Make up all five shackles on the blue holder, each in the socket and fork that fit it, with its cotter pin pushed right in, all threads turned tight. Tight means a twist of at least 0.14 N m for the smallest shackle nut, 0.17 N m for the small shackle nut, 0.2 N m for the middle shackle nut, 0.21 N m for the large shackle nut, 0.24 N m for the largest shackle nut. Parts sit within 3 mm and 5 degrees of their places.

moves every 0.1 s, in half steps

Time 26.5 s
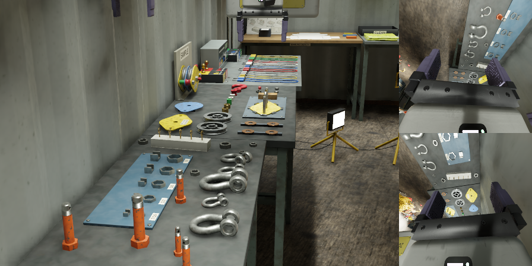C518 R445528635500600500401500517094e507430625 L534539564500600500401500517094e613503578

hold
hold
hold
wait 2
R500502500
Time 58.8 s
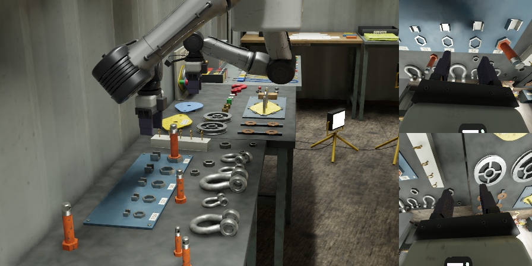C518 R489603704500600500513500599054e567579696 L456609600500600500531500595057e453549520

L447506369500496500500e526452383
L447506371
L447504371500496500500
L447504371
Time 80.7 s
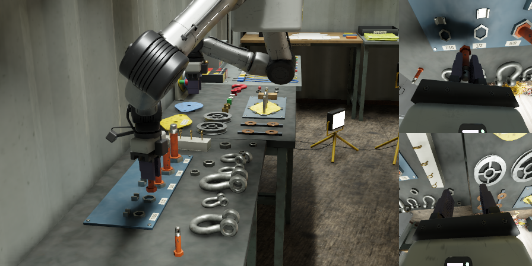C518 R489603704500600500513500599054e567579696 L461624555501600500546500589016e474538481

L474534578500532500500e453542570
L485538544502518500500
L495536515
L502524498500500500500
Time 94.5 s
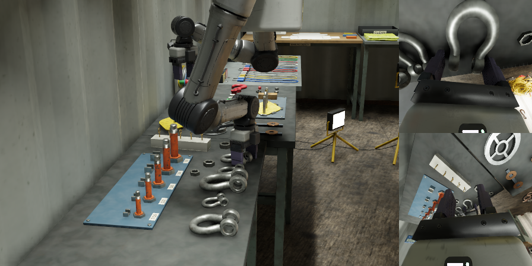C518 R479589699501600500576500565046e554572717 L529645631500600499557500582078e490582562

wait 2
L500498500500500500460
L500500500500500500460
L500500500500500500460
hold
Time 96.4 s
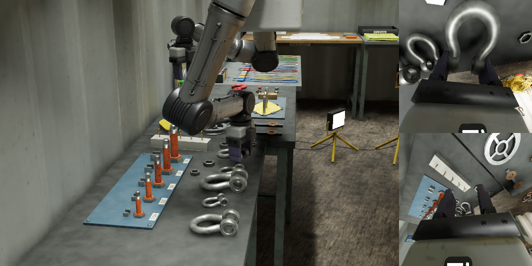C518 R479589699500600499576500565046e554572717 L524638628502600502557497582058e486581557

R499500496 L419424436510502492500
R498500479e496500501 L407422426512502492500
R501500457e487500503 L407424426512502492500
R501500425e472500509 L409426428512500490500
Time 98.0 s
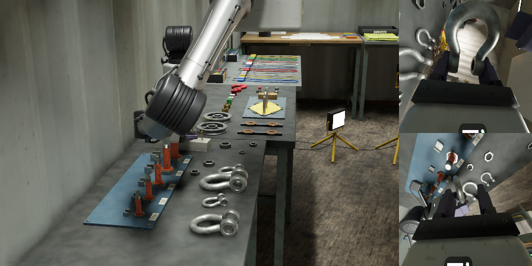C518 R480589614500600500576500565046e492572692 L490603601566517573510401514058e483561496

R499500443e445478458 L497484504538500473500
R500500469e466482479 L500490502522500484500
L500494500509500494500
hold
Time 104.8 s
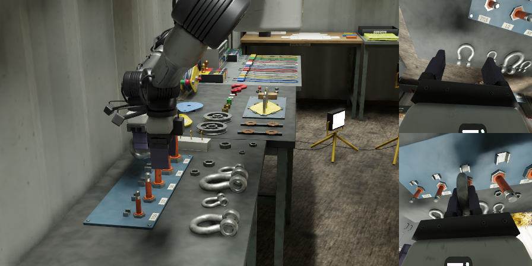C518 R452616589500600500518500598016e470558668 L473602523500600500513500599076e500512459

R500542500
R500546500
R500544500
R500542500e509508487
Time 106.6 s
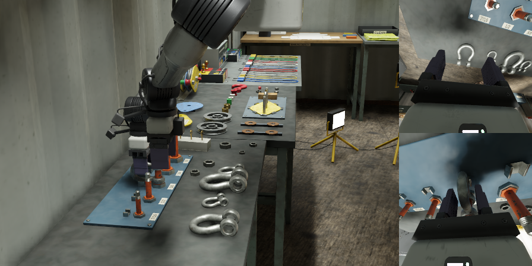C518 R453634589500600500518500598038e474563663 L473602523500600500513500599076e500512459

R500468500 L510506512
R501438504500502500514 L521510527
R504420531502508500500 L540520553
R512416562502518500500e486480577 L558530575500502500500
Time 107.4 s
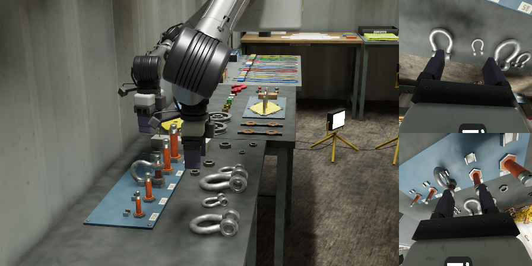C518 R457607611500600500541500591052e473557691 L493612548500600500514500599084e494539471

R524430613500534498500e532474611 L576538597
R524430611500534500500e537470608 L576538597500502500500
R525432609500534500500e542464603 L576538595
R523434607502534498500 L573538593
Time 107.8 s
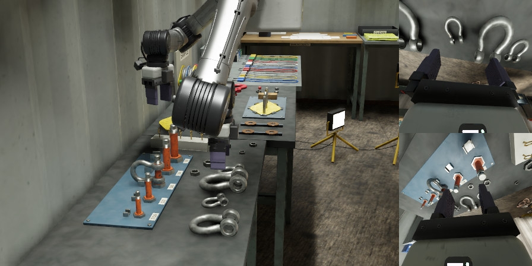C518 R463592634500600499562501579052e481551714 L509620568500600500514500599094e496562489

R521440596502530498500 L563532582
R517450577500524500500 L552526566
R512468551500516500500 L536516542
R508480532500510498500 L521510527
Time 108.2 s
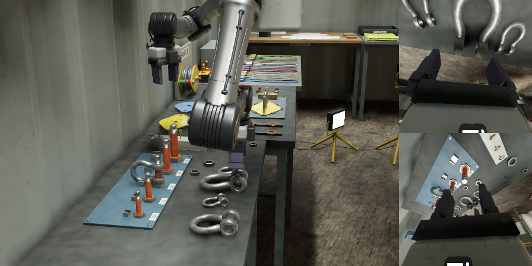C518 R466581650500600499575501567052e490543729 L521626583500600500514500599094e503574503

R503490515 L508504512
R501498504500502500500
hold
hold
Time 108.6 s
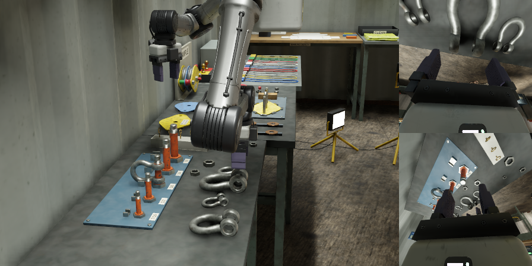C518 R467580652500600499576500565052e491542730 L522626584500600500514500599094e504576505

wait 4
R498502502
hold
hold
hold
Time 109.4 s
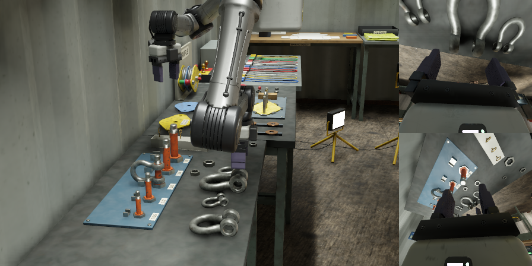C518 R466581652500600499576500565052e491542730 L522626584500600500514500599094e504576505

L498528502e495500505
L495558503e496502507
L495572503e502506511
L500570500e506508509
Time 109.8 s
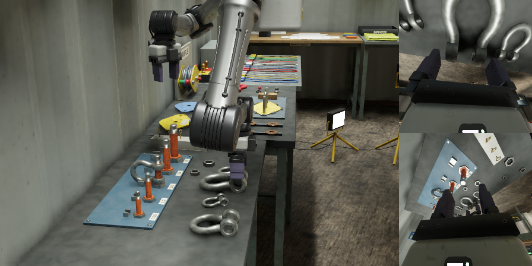C518 R466581652500600499576500565052e491542730 L521636585500600500514500599094e503576506

L500556500e504506509
L500540500
L500522500
hold
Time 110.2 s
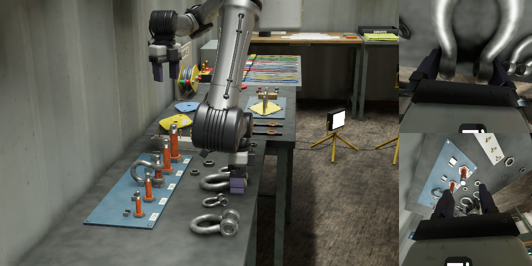C518 R466581652500600499576500565052e491542730 L521646585500600500514500599094e504577508

hold
L500498500500498500460
L500500500500498500460
L500500500500500500460
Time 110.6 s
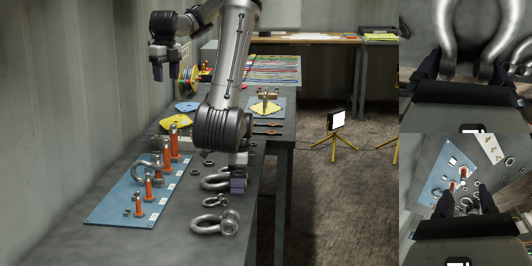C518 R466581652500600499576500565052e491542730 L521646585500600500514500599089e505577508

hold
L500500500500500500460
L500500500500500500490
L500500500500500500490
L500500500500500500490
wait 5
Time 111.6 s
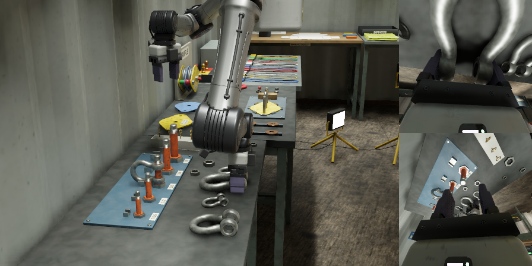C518 R466581652500600499576500565052e491542730 L521646585500600500514500599080e504577508

L498466500
L495432503500500498500
L478402520504500499500e475492495
L460386537508502500500e461494510
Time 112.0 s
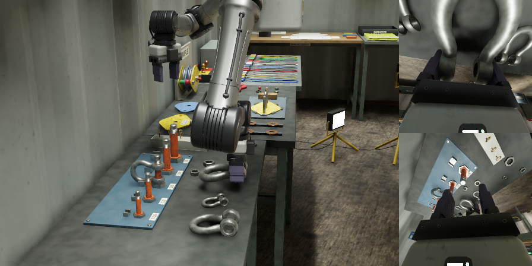C518 R467581652500600499576500565052e491542730 L520635586503600500514499599080e502576507

L435394558515504499500e448496526
L420412573517506495500e437498540
L407424585520506494500e431496549
L407428585522508492500e431492549
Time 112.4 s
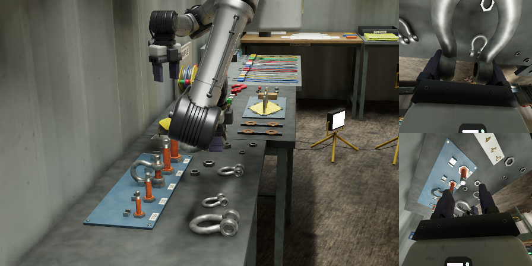C518 R466581652500600499576500565052e491542730 L504616600508599511517488598080e490575514

L422438574529510488500e441484531
L441448557536514483500e454480505
L468460538548520473500e477476471
R501500496 L487470524558524465500e494474450
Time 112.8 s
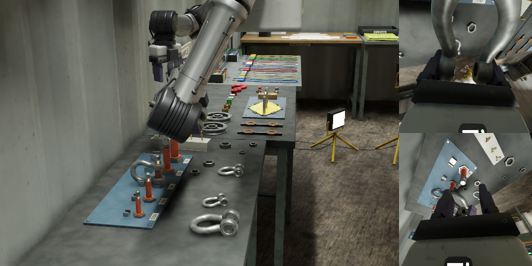C518 R467581652500600499576500565052e491543730 L492607612522593530523465591080e480572516

R508500481 L498476512567524463500e508476442
R520500463 L500476508570522465500e516482450
R534500432 L501476506574518466500
R546500405e445534417 L501476506576516467500
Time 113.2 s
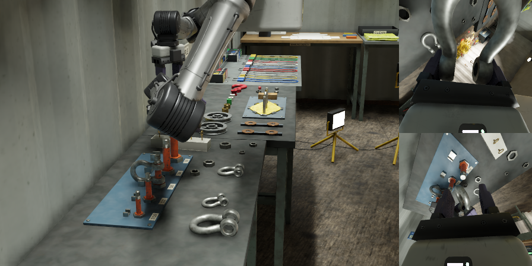C518 R470581645500600500576500565052e487547724 L492601616556553563519417553080e483568507

R549500398e435524407 L499476506573512470500
R542500413e449522412 L499476506569506473500
R531500439e471522433 L499480504553502480500
R520500461e480506459 L500486500535500487500
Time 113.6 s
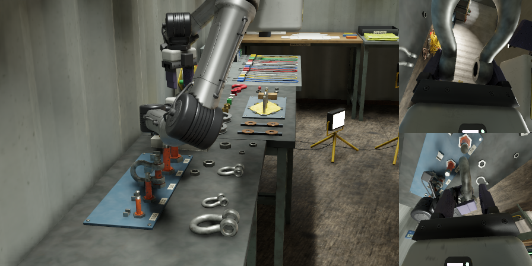C518 R479581626500600500576500565052e477552706 L492597617566508574502400508080e492574509

R508500483e485496483 L498490502519500496500
hold
hold
L500496500502502500500
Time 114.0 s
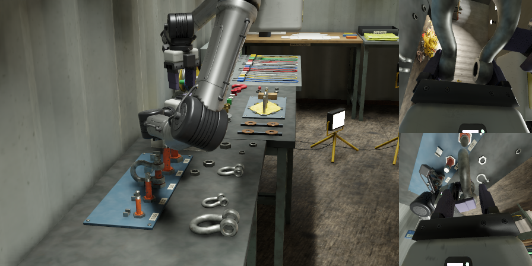C518 R481581624500600500576500565052e475551704 L492597617566500575500400501080e494576510

hold
hold
hold
R502530498500510498500
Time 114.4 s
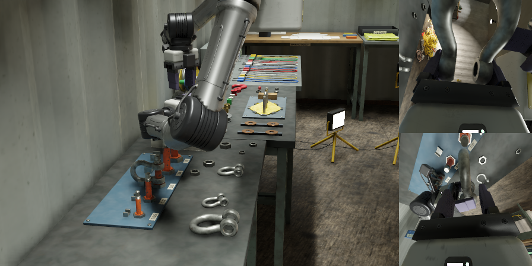C518 R481581624500600499576500565052e475551704 L492597617567500574499400501080e494576511

R502560498498518498500
R504564499498514500500
R500546500
R498524500 L500496502
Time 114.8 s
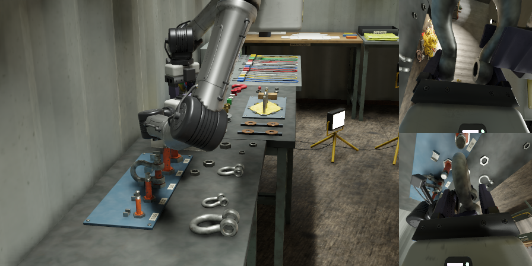C518 R481592624501600499582500558052e481557705 L492597617567500574499400501080e494576511

hold
hold
R500500500500500500460
R500500500500500500460
R500500500500500500460
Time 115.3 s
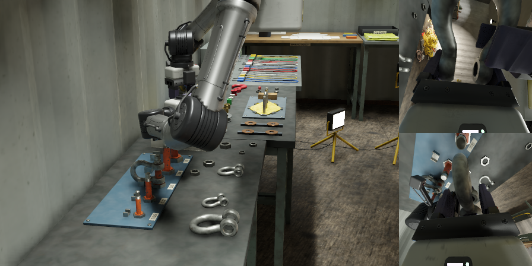C518 R481593624501600499582500558052e481557705 L492597617567500574499400501080e494576511

hold
R500500500500500500460
R500500500500500500461
hold
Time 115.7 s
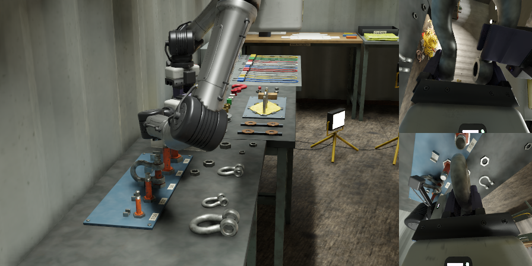C518 R481593624501600499581500558022e481557706 L492597617567500574499400501080e494576511

hold
R496500501500502500500 L500500502
L502496502
R498498500
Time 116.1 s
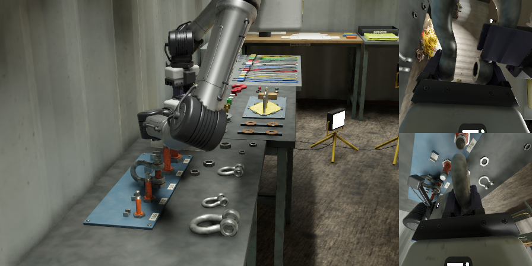C518 R481593624501600499581500559022e481557706 L492597617567500574499400501080e493576511

hold
hold
L500500500502498502514
hold
hold
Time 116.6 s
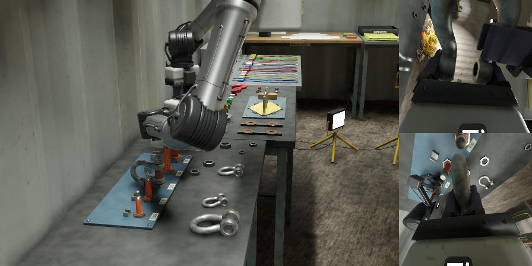C518 R481593624501600499581500559022e481557706 L492597617567500574499400501080e494576511

L502498502
hold
L500502500502498500500
L495502495
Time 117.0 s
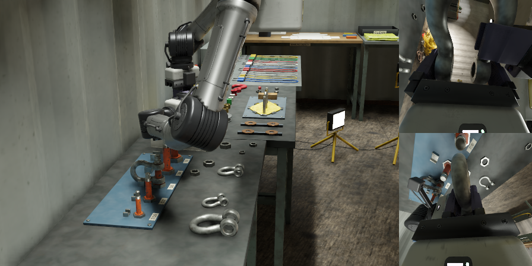C518 R481594624501600499582500558022e481557705 L492597617567500575500400499094e494576511

L480502478500500500500
L462502456496500501500
L451502439480500508500
R496494501498498500500 L450504433460498514500
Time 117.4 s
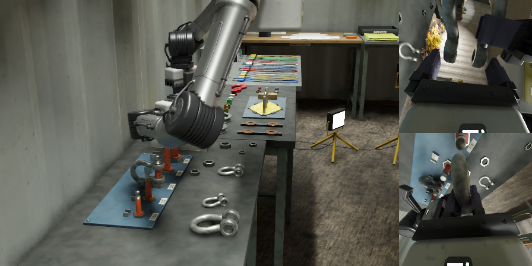C518 R481594624501600499582500558022e481557705 L484597607566509574504400509094e492572505

R486494509500486500500 L458506434436494526500
R471494521500472500500 L468506438418490532500
R445496538500446500500e474442539 L470504439411484537500
R423498556500424500500 L470504439410478541500
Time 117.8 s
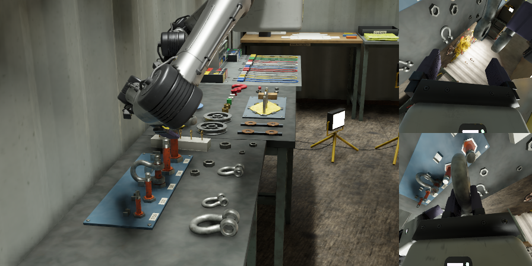C518 R473595629501600499561500579022e479551710 L478598594551564557522426564094e480556492

R411498565502414502500 L468502438414474544500e464458487
R420502561502418502500 L466500438419470547500
R447510540500446500500 L468500438425468546500
R478516516500478500500 L468496445436470544500
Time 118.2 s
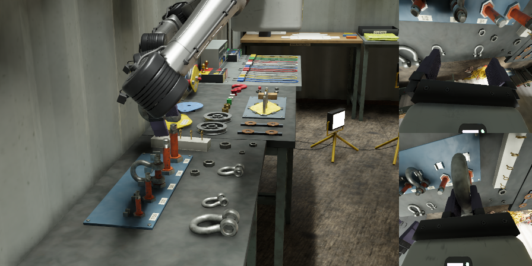C518 R459597640500600500518500598022e476539719 L471598581515597517520480596094e474550491

R498510502 L480496459454480534500
R502500498 L489498475473488521500
L492500488487494512500
L496500497495498503500
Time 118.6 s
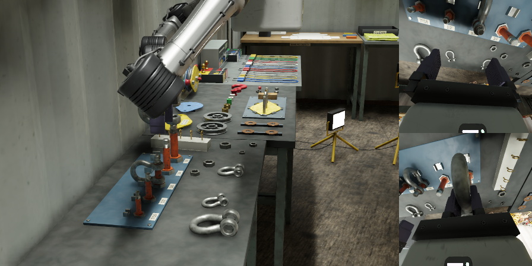C518 R459599640500600500517500599022e476539719 L468597576500600501513499599094e471551494

hold
hold
hold
R500500502
R501510504500502498500
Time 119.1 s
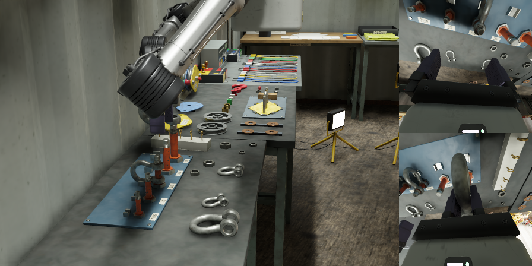C518 R459599640500600500517500599022e476540719 L468597576500600500513500599094e471551494

R502520502
R500528500
R500534500 L500500500
R500540502
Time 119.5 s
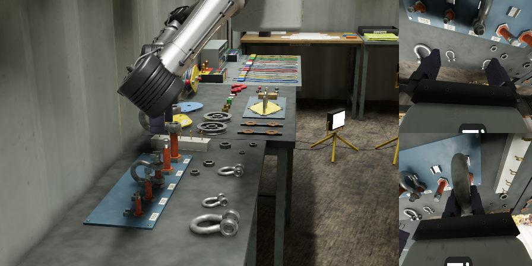C518 R460606640500600501518499598022e478543718 L468597576500600500513500599094e471551494

R500542500e504512493
R500542500
R500542500
R500542500
